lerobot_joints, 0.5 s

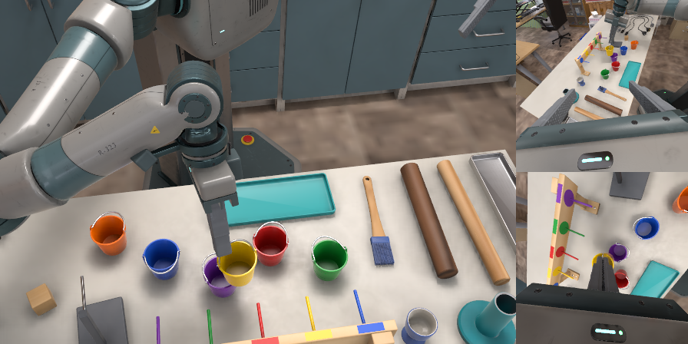R joints 70 67 -46 128 80 -113 168, 509 -413 175, 28 -14 -95, -86 41 -31, 2. L joints 87 33 -51 83 118 -87 140, 643 74 357, -6 -79 -61, -99 11 -4, 128. Torso joints 604. Camera 839 -663 881, -44 44 -79, 70 71 0
{"right_j1.pos": 69.9, "right_j2.pos": 66.9, "right_j3.pos": -45.5, "right_j4.pos": 128.2, "right_j5.pos": 80.4, "right_j6.pos": -112.8, "right_j7.pos": 168.0, "right_grip.pos": 2, "left_j1.pos": 87.0, "left_j2.pos": 33.3, "left_j3.pos": -50.9, "left_j4.pos": 83.2, "left_j5.pos": 118.0, "left_j6.pos": -86.6, "left_j7.pos": 140.2, "left_grip.pos": 100, "t1.pos": 604.1}

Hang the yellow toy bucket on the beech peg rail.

{"right_j1.pos": 81.8, "right_j2.pos": 55.6, "right_j3.pos": -64.2, "right_j4.pos": 116.1, "right_j5.pos": 74.2, "right_j6.pos": -107.2, "right_j7.pos": 170.5, "right_grip.pos": 0, "left_j1.pos": 86.8, "left_j2.pos": 33.3, "left_j3.pos": -50.9, "left_j4.pos": 83.5, "left_j5.pos": 117.9, "left_j6.pos": -86.4, "left_j7.pos": 140.2, "left_grip.pos": 100, "t1.pos": 606.4}
